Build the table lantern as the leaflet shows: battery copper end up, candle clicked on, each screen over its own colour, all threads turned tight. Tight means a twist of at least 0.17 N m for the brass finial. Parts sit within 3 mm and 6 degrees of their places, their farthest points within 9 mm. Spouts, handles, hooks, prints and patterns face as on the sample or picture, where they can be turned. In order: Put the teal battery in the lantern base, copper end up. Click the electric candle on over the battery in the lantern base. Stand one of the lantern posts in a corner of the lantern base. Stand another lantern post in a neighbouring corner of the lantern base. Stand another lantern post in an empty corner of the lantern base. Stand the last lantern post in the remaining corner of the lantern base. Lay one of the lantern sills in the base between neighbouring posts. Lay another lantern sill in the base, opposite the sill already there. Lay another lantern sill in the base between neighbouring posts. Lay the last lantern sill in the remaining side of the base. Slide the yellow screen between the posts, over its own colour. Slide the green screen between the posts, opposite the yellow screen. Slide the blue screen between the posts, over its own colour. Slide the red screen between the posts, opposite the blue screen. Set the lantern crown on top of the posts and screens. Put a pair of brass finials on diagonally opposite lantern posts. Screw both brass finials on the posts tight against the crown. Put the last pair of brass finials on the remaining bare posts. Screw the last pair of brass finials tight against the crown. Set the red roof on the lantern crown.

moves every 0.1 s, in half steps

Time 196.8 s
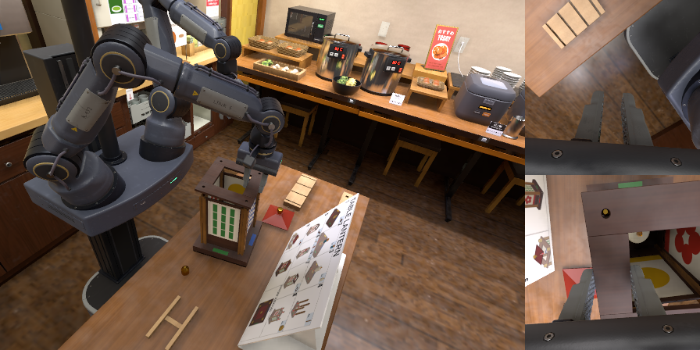C538 R507632403494600505404492526035e439545388 L478619481500600499407500463018e413534517

R498508499
R498508499
hold
R496502501
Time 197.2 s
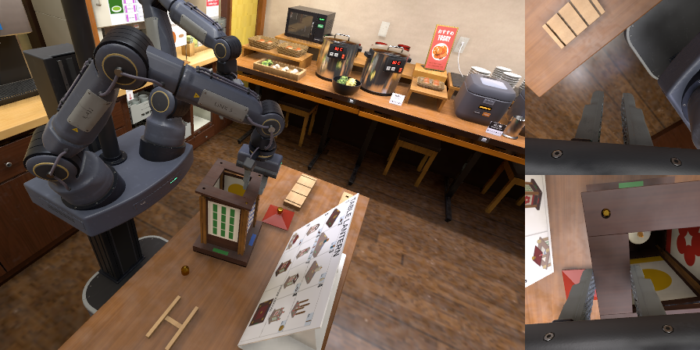C538 R508633403493600505404492526035e439546388 L478619481500600499407500463018e413534517

R498504501
R498506501
R498504501499502498500
R498502499496502493500
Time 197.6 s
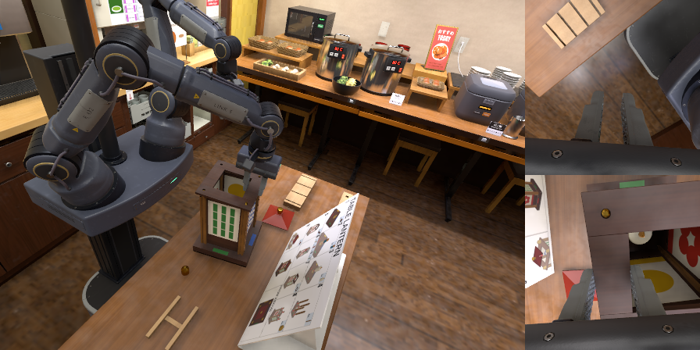C538 R508635403495600504404494527035e439546388 L478619481500600499407500463018e413534517

R498500499494500492500
R497500497494500492500
R499504498495500494500
R498506499
